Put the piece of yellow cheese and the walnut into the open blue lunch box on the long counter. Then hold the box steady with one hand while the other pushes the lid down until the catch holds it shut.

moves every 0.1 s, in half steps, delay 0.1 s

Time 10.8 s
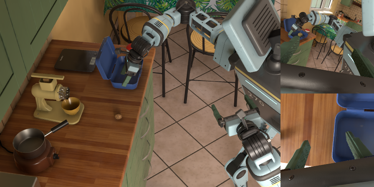C545 R466853629457590495489500599075e543799688 L567769510477507597597490524110e617833456

R493506454500496500500
R490506431500494500500
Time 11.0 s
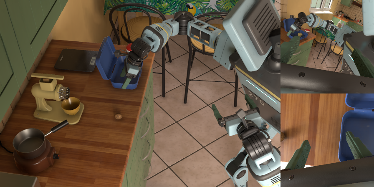C545 R465853625457590495488500599075e540814685 L567769510477507597597490524110e617833456

R490508409500490500500
R486510395500490500500
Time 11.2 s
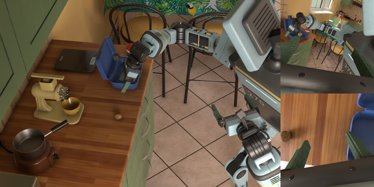C545 R464853618457590493486500599075e536824679 L567769510477507597597490524110e617833456

R487514397500490502500
R489526403500490502500
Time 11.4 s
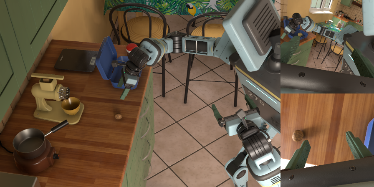C545 R462854607458590492482500598075e530831669 L567769510477507597597490524110e617833456

R491536415500490500500
R491534437500492500500
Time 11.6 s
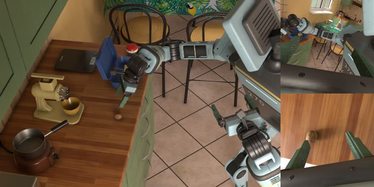C545 R461857596457590490478500598075e526835660 L567769510477507597597490524110e617833456

R494524460
R498512482
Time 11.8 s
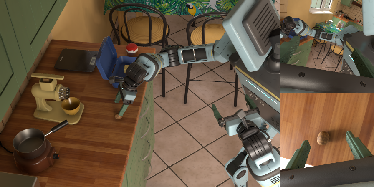C545 R460860589458590489475500597075e525838654 L567769510477507597597490524110e617833456

hold
hold
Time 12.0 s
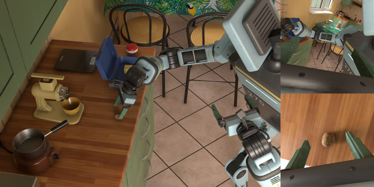C545 R460862586458590489474500597075e524839652 L567769510477507597597490524110e617833456

R500500502500498500500
hold
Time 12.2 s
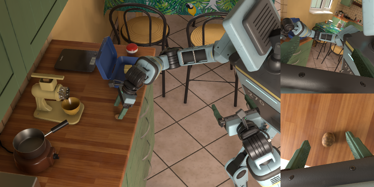C545 R460862586458590489474500597075e524839652 L567769510477507597597490524110e617833456

hold
R502504500500504500491
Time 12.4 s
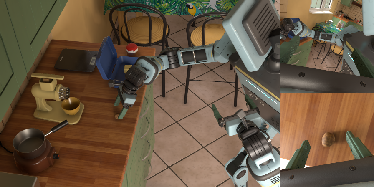C545 R460862586458590489473500596075e524839653 L567769510477507597597490524110e617833456

R504508500500508500500
R504516498500512500500
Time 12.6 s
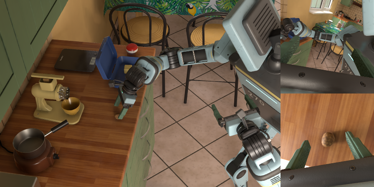C545 R460862586458590489475500597068e524839652 L567769510477507597597490524110e617833456

R500524498500518500500
R496532500500520500500
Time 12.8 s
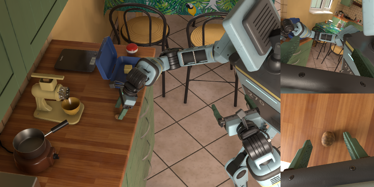C545 R461864586457590492480500598066e525840652 L567769510477507597597490524110e617833456

R494534501500520500484
R494526501500516500500
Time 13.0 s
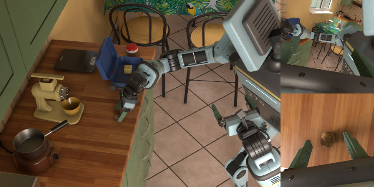C545 R460868586457590495488500599060e525841651 L567769510477507597597490524110e617833456

R494516501500510500500
hold
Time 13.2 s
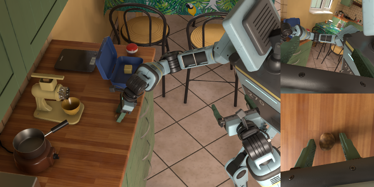C545 R459870586456590497493500600050e525843649 L567769510477507597597490524110e617833456

R500502500
hold
